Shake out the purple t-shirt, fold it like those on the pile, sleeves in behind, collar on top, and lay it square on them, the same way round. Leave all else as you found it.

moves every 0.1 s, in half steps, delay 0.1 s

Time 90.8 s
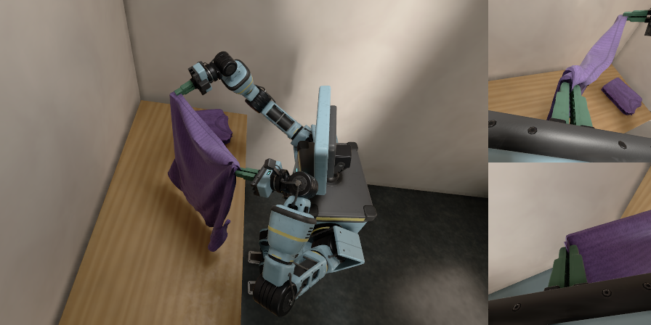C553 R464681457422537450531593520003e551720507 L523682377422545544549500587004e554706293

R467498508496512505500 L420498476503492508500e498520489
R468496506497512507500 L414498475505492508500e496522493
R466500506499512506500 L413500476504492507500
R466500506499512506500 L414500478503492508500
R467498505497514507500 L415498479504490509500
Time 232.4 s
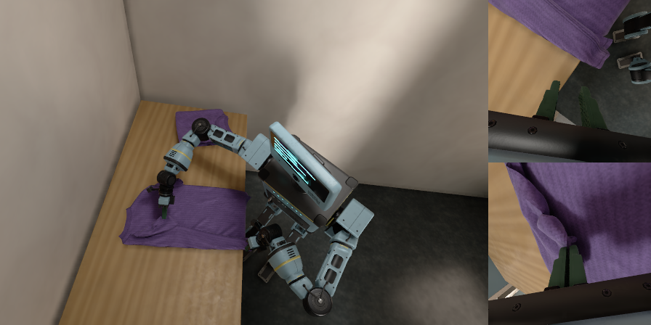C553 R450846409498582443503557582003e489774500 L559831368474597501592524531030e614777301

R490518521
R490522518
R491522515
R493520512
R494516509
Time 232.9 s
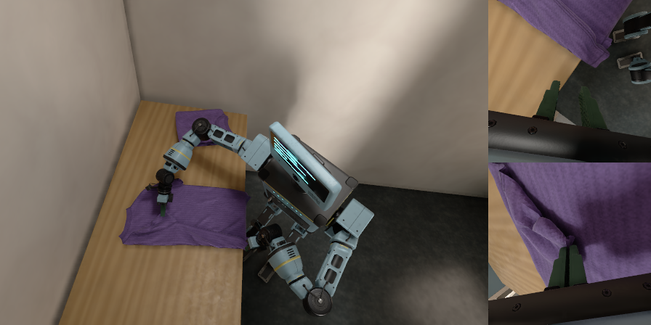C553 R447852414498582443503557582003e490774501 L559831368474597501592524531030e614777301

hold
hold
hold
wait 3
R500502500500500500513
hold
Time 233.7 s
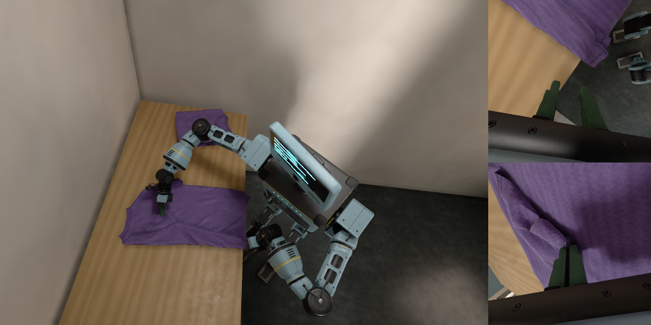C553 R446853415498582443503557582003e490775501 L559831368474597501592524531030e614777301

hold
hold
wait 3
R502488513
R500472526501500502500
R494458523504504507500
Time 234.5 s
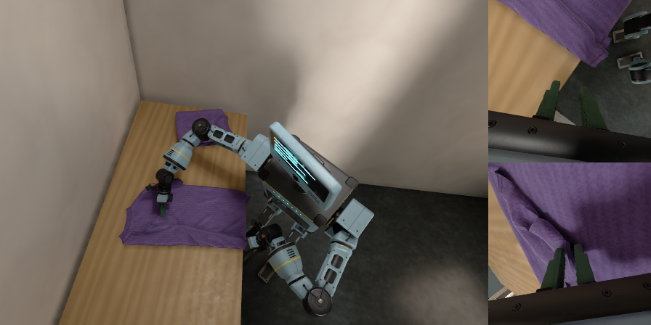C553 R446852416498582443503557582016e490774502 L559831368474597501592524531030e614777301

R487450513509508513500
R479448504512512518500
R469448496514514522500
R462452482514514524500
R460456469514514524500
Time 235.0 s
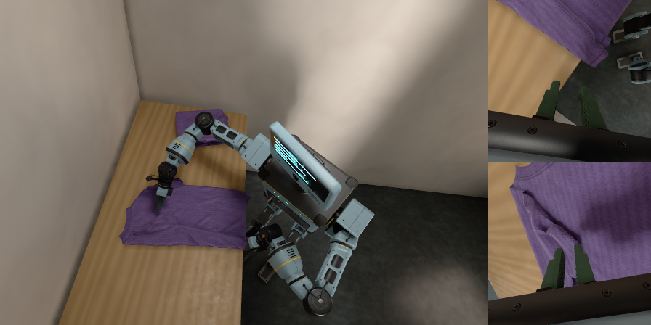C553 R442839419482585451502550586016e492768506 L559831368474597501592524531030e614777301

R464464464512512521500
R472476468508508516500
R483488482
R495498496501502502500
hold
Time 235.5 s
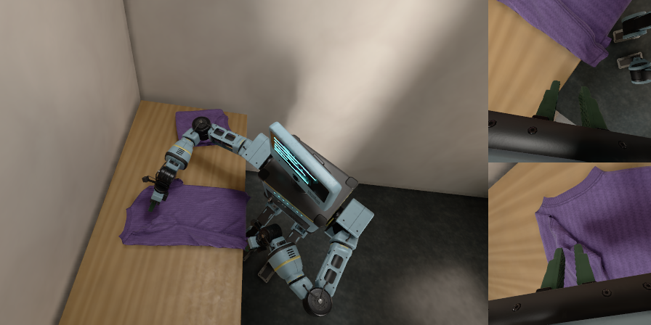C553 R434831411465585461503543590016e489772500 L559831368474597501592524531030e614777301

hold
R500500500
hold
B498499500
B493494501
B486488502
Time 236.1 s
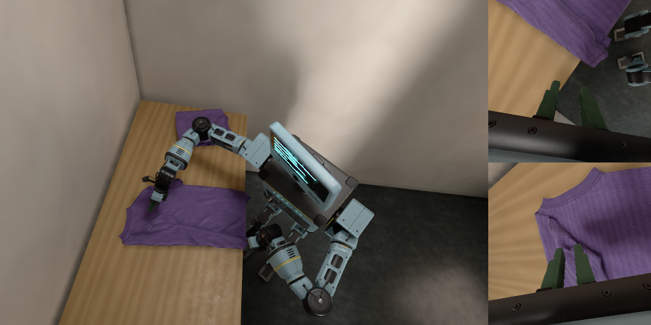C553 R434831412465585461503542591016e489772500 L559831368474597501592524531030e614777301

B479482503
B473476504
B468472505
B464469505
B462467505
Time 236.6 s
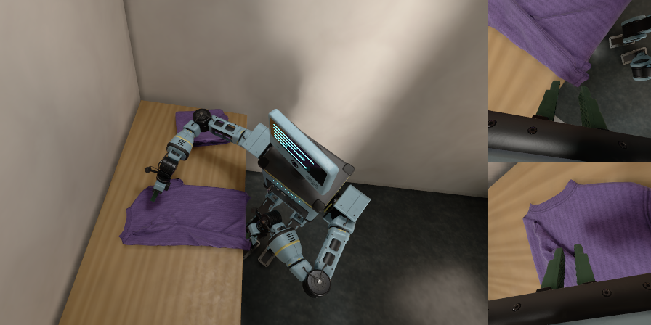C553 R435831428465585461502542591016e488772515 L560831386474597501591524533030e616777318

B461466506
B461466506
B462467506
B465469505
B470473504
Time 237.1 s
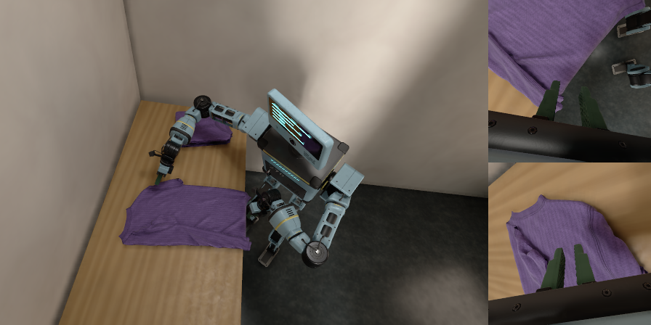C553 R435831453466585460500543590016e486772540 L561831413474597500591524535030e618777346

B476479504
B481484503
B488490502
B495496501
hold
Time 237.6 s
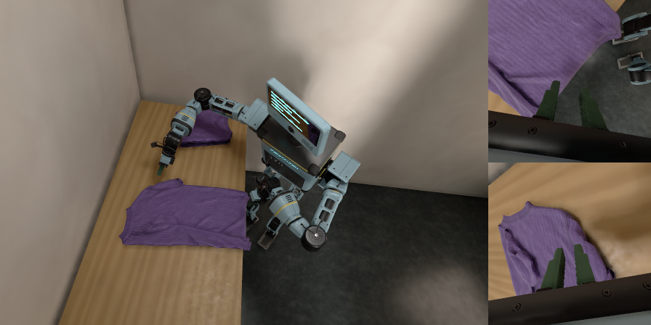C553 R435831465466585459499543590016e485772555 L561830428474597499590525536030e619777363

hold
R499502498500500500526 L498500508503494501504 B500500500
R497502502 L495500522503486501500
R495504503501502502500 L493500533504478499500
R496506501501504502500 L491502537507474500500
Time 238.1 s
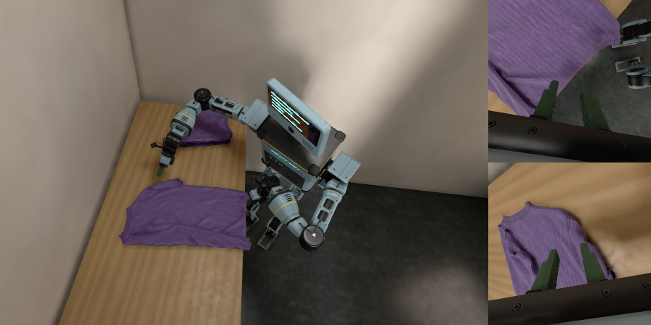C553 R434832465466585460499543590040e485772555 L561831430474596499587524543034e618778364

R496508498499504503500 L491504537509472499500
R496510501 L491504537509470499500
R494510502501502502500 L491504537507470500500
R493512500501502502500 L491506537507472500500
R494512499499504503500 L493508536509472499500
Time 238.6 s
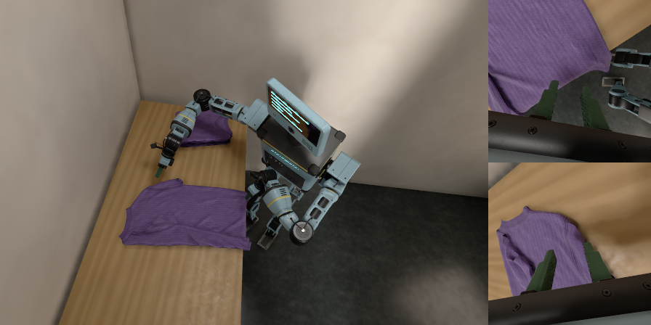C553 R433834465463584461501542591042e485773554 L558832441474597500572519567034e609784371

R494514499 L491508534510470501500
R494514499501502502500 L493510533508470502500
R493514500501502502500 L492510532507472500500
R494514499501504502500 L491510530507472500500
R494514499499504503500 L493512529509472499500
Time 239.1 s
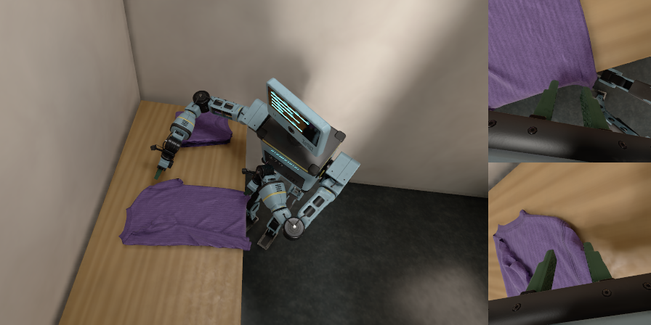C553 R431838465461584462502542591042e484774553 L556834450474597500550513585034e603790379

R494516499 L493518529509470499500
R494518494499500503500 L493524529506470498500
R495520492 L493532526506472498500
R493522490501502502500 L495538525509472499500
R492522488 L494544523509470499500e501532523
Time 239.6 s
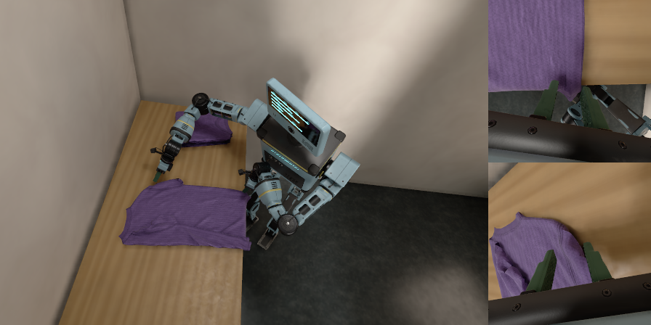C553 R430843463459583463503542591042e484777551 L554841458475597501525506597034e599798387

R494522487499502503500 L494546523506472498500
R493518490 L494536516504478499500
R496514493 L498526511504484499500
R498508497501500502500 L499514506503492501500
hold
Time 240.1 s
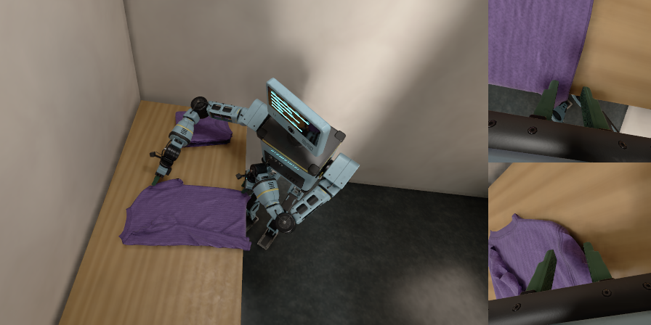C553 R428848461457582463503542591042e483781547 L553851462476597501503500600034e600806392

hold
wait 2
R501504497 L500504500
R501508497 L501510497
R499514496 L499516496
R498516494 L499518496
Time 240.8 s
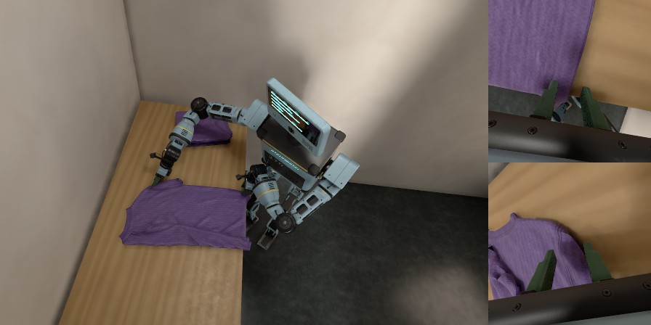C553 R428849460456582464503542591042e483781547 L552852462476597501503500600034e600807392

R498518494499500498500 L501520494
R499518496 L501520497
R501514494 L499516498
R501510497 L499512498
hold
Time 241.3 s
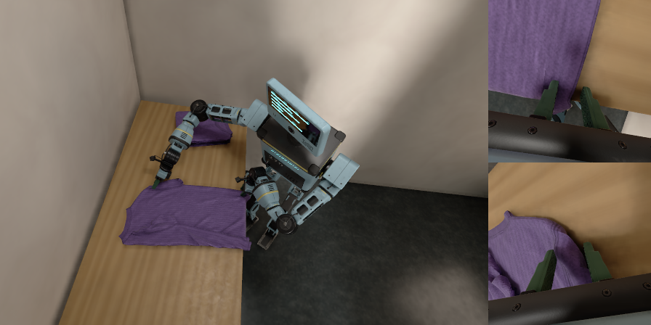C553 R428854459457582463503542591042e482784545 L552857461475597501503500600034e602809392

R500502500 L502506499
hold
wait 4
R499500498498500501460 L501506497501500497466
R501502497498500501460
R499504496500500500464 L501506497
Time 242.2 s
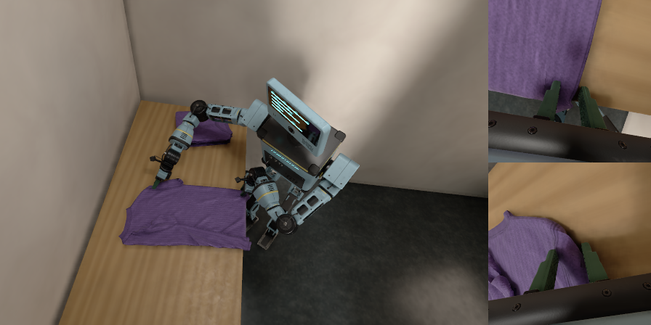C553 R428854459457582463503543590029e482784544 L552857461476597500503500600021e602809392

R500504493 L501504497
R500504493 L502506496
R498504494 L501506494
R498506494 L501504494
R500506493 L501504494
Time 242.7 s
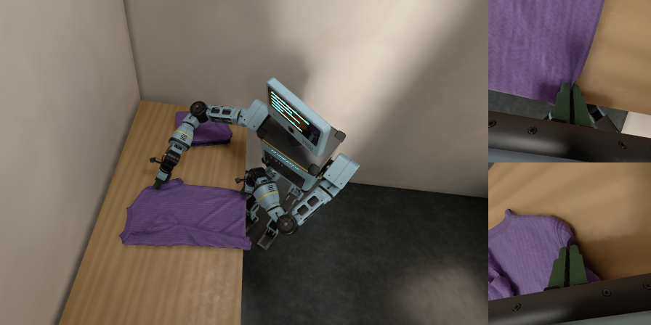C553 R428855457457582463503543590003e482785543 L552857460476597501503500600003e603809391

L501504494
R498504497 L501504494
R499502498
hold
hold
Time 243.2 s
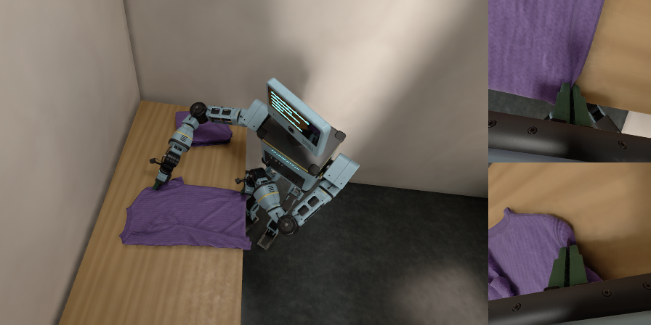C553 R428856456457582463503543590003e482786542 L552857459476597501503500600003e603809391

hold
hold
hold
R500504500
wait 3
R499494498506500501500 L499494496503500501500
R498484497513500501500 L499484496507500500500
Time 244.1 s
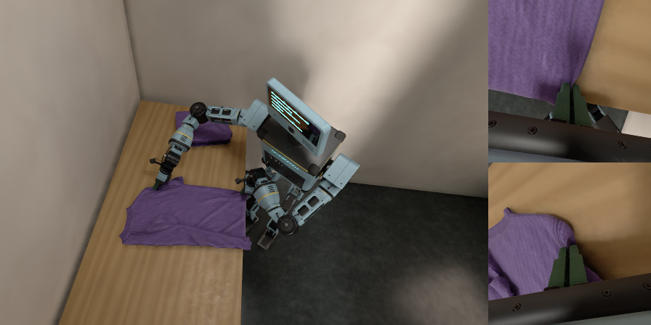C553 R428856456457582463503542591003e482786542 L552857459476597501503499600003e603809391

R498472489518502502500 L499472491513500498500
R496464483522502505500 L500464486517500496500
R497466478524502503500 L500464478517500496500e520486468
R497472473524502503500 L500470474515500497500e524486467
R496476469524500503500 L500476471516500499500e531492467
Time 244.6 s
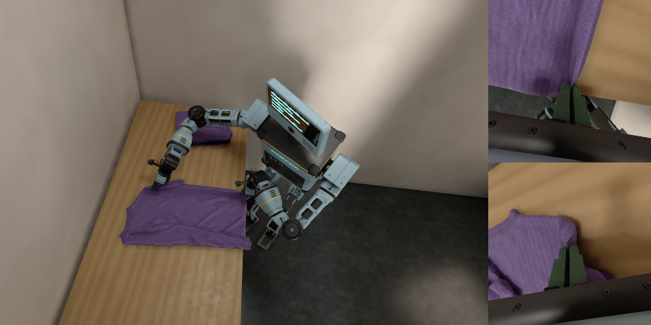C553 R427848452454587480503524597003e480786535 L552849455478597514503486599003e607807385

R496480464522500505500 L500482467518500498500
R498488461522500505500 L500488464517500496500
R498492461522502505500 L499494462515500497500
R498500461521502503500 L500500464515500497500
R499502462521500503500 L499502465515500497500
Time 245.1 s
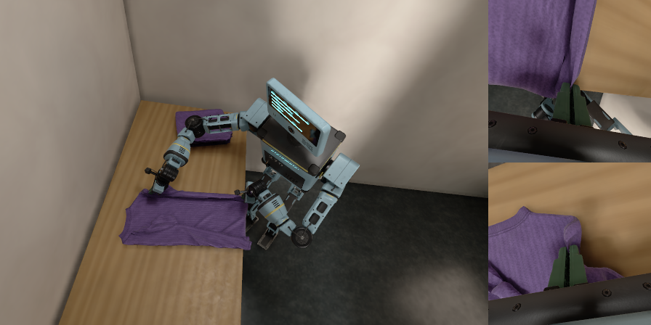C553 R427844442451587498503504600003e478787516 L552845445480594529503472596003e617806376

R499504469518500502500 L499504472513500498500
R500506478514500503500 L500506481509500499500
R499504491 L501506490
R499502498
hold
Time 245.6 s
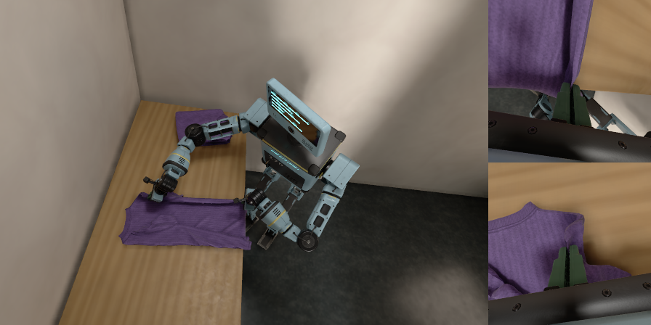C553 R426845436450586509503491600003e480788502 L552846440481591536503464593003e624807373

hold
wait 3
L499500503
hold
hold
hold
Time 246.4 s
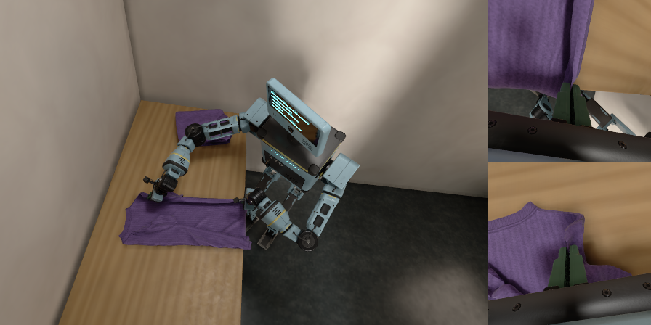C553 R426846436450586509503492600003e480788502 L552846440481591536503464593003e623807373

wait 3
R499502496504500499500 L501502494504500499500
R501504490508500502500 L501504490506500498500
R501510483511500502500 L500510486507500500500
R500514481514500503500 L499514484509500499500
R498516482514500503500 L499516484511502498500
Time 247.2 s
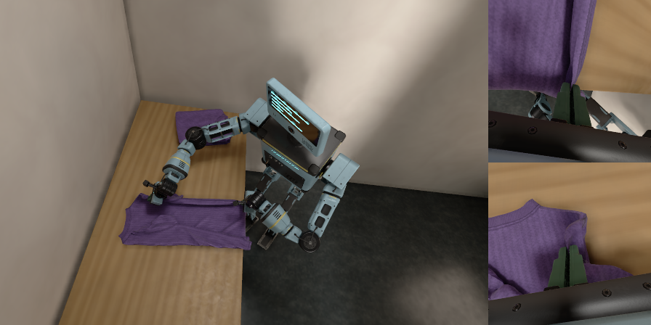C553 R426847433449585514503485599003e481789497 L552848438482590540503460591003e626807373

R499518484516498502500 L499518484511502498500
R498522487517498503500 L501520487512500500500
R500520488515500505500 L501520490512500500500
R500518493513500501500 L500518493509500499500
R501512497510498501500 L501514497506500498500
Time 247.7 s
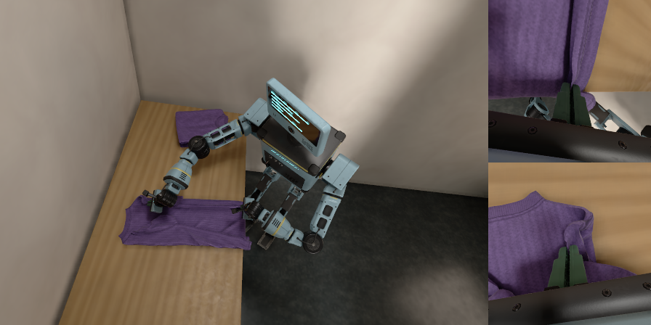C553 R426853429447581526503471596003e487790483 L552853434484585549503450587003e631810373

L500508500
R500502500
hold
hold
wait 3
R500500500503496498500 L500500500501504504500
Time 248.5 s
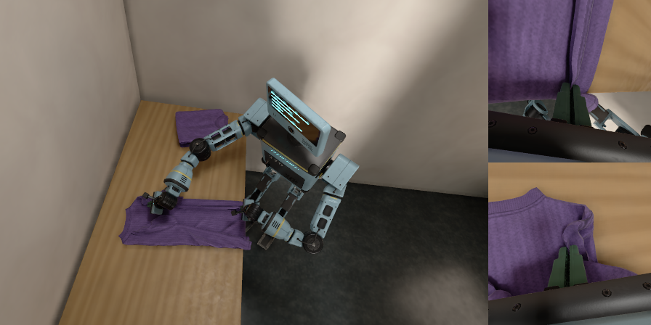C553 R426854429447580528503469595003e488791480 L552854434484585551502449586003e631811373

R499502498506492498500 L500500500499508510500
R499502498508488497500 L502502499498512518500
R499500498511484495500 L503502498498516523500
R499500498513482494500 L503502498497518524500
R501502497513482494500 L502502499497518524500
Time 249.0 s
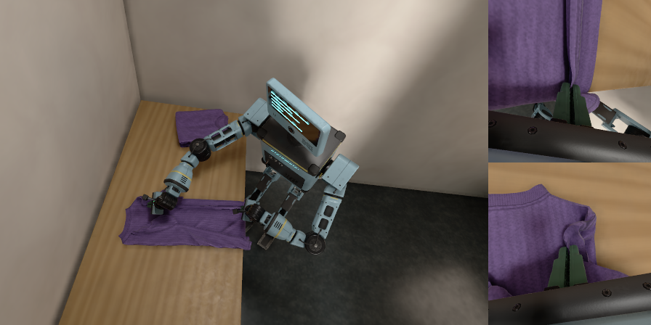C553 R426854429447580528493463593003e489791480 L552854433478583551517451586003e635812372

R499502498511482495500 L502502499497518524500
R499500498510482493500 L502500499497518524500
R499500498512482492500 L502502499497518524500
R499502498513482494500 L502502499497518524500e520498494
R501502497509484496500 L502500499498514518500
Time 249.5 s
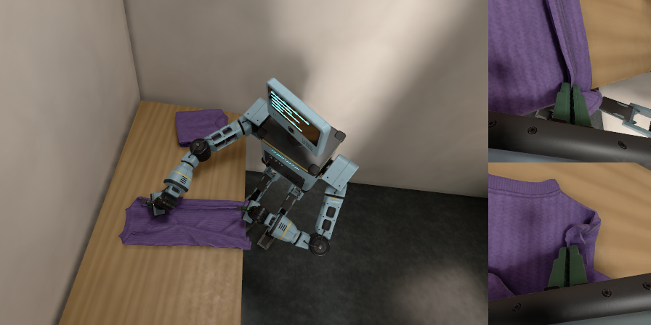C553 R426854428447580528475454585003e489790479 L553855433469579553541461582003e641813372

R499500498505490497500 L502500499499510513500
R497500499503496498500
L500500500499502503500
hold
hold
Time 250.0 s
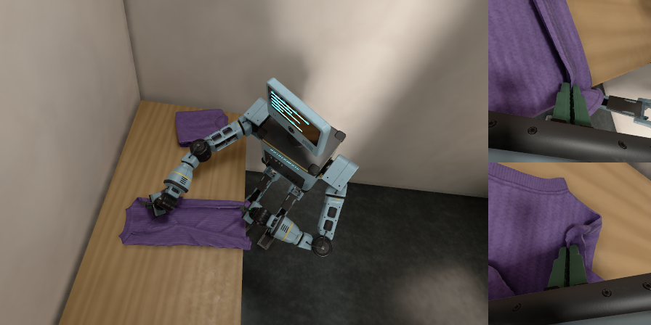C553 R426854428447580528467450580003e489790478 L553855433465576554552467579003e643813371

hold
hold
hold
hold
hold
R500502500500498500500
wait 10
R500500500500500500512
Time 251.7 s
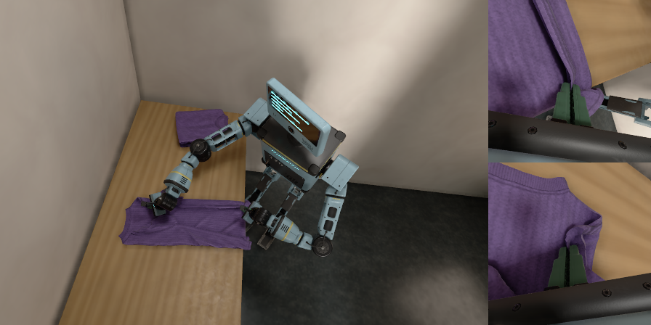C553 R426855428447580527467450580003e489790478 L553855433464576554552467579003e643813371

hold
hold
hold
hold
hold
R508478497
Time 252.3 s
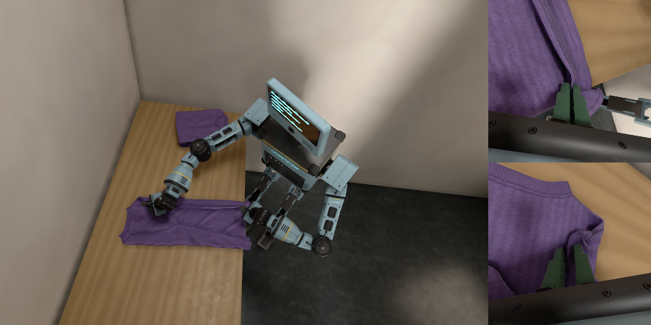C553 R426855428447580527467450580015e489790478 L553855433465576554552467579003e643813371

R517458493498502501500
R524452496489508498500e477474527
R528460503481514493500
R525466512476518492500
R524470518474518493500
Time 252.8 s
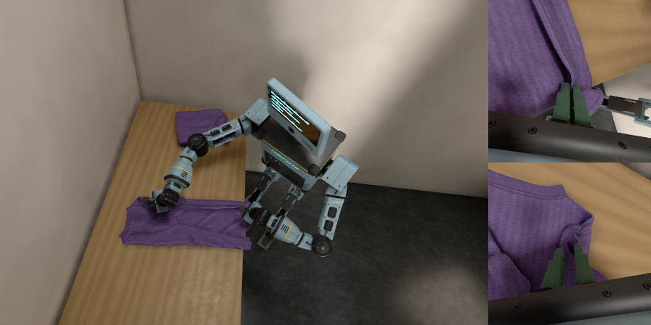C553 R431845427450583524471457586015e485786485 L553855433464576555552467579003e643813371

R524474525474518493500
R524480530473520492500
R524486532473520492500
R522488533474518493500
R523494531475518490500
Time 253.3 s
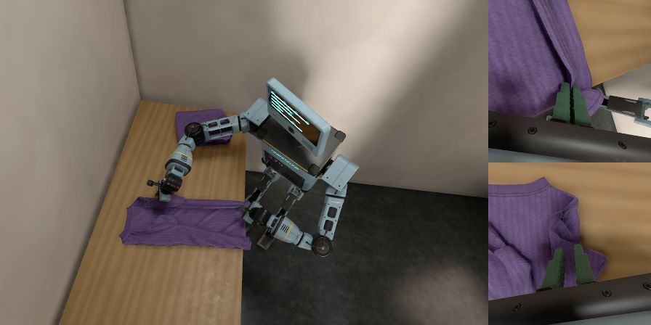C553 R438839434458590510486483597015e479785503 L553855433464576555552467579003e643813371

R523498528473518489500
R526502528475518488500
R527502530474516486500
R527504530474516486500
R527504530474516486500
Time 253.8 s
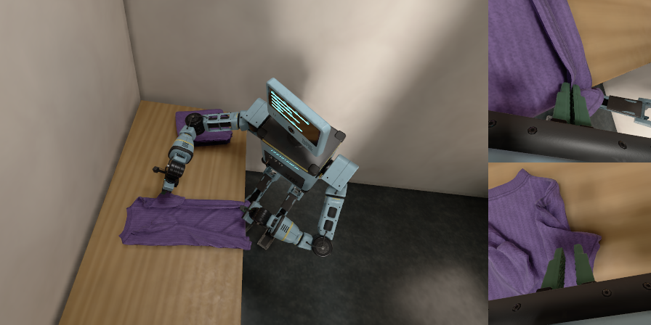C553 R445838442468594493502509600015e478785521 L553855433464576555552467579003e643813371

R530506531474514486500
R529508533474514486500
R528510535473516484500
R526512533476516485500
R523512528481512489500
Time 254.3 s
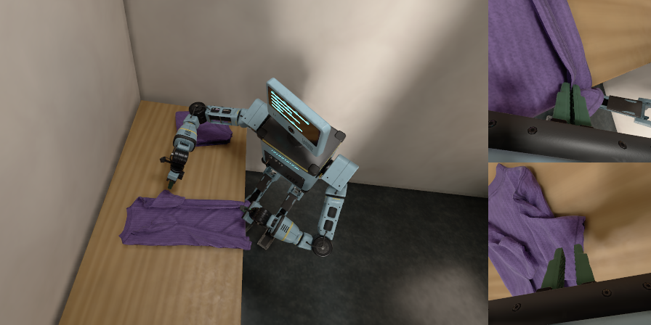C553 R452839451478594473520532593015e481783541 L553855433464576555552467579003e643813371

R518510520485508491500
R509506511
hold
hold
R496506493506502498515
